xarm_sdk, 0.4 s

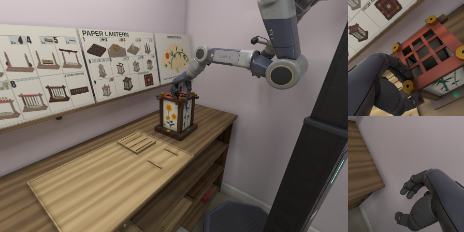R 302 -199 328, 0 0 -100, 83 -56 0, 34, tips 15 23 125, 24 71 126, 6 71 125, -10 40 67, -21 39 60. L 408 222 229, -2 -1 -100, -91 -40 2, 36, tips 17 -21 124, 24 -73 125, 6 -72 125, -10 -40 61, -22 -40 54. Base. Camera -256 693 498, 76 -49 -41, -53 -85 3
right.set_servo_cartesian([302.1, -199.5, 327.7, 179.8, 0.0, 56.0])
right.set_gripper_position(298)
right.move_thumb(14.9, 22.6, 124.6)
right.move_index(23.8, 71.3, 125.5)
right.move_middle(6.3, 71.2, 125.1)
right.move_ring(-9.8, 40.2, 66.6)
right.move_little(-21.2, 39.2, 59.9)
left.set_servo_cartesian([408.2, 222.4, 229.4, 179.0, 0.1, -66.1])
left.set_gripper_position(321)
left.move_thumb(16.7, -21.5, 124.2)
left.move_index(24.0, -73.2, 124.9)
left.move_middle(5.9, -72.3, 124.5)
left.move_ring(-9.8, -40.2, 60.9)
left.move_little(-21.7, -39.9, 54.2)
base.move(0.0, 0.0, 0.0)

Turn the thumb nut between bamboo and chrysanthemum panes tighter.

right.set_servo_cartesian([303.3, -198.9, 327.4, 179.8, 0.1, 56.0])
right.set_gripper_position(299)
right.move_thumb(15.0, 22.8, 124.6)
right.move_index(23.7, 70.9, 125.5)
right.move_middle(6.3, 70.7, 125.0)
right.move_ring(-9.9, 41.1, 66.1)
right.move_little(-21.3, 39.1, 59.7)
left.set_servo_cartesian([411.3, 224.2, 229.7, 179.7, 0.3, -55.1])
left.set_gripper_position(319)
left.move_thumb(14.8, -22.0, 124.3)
left.move_index(23.9, -74.1, 125.9)
left.move_middle(6.3, -71.6, 125.4)
left.move_ring(-9.8, -40.2, 64.2)
left.move_little(-21.0, -39.7, 57.8)
base.move(0.0, 0.1, 0.0)
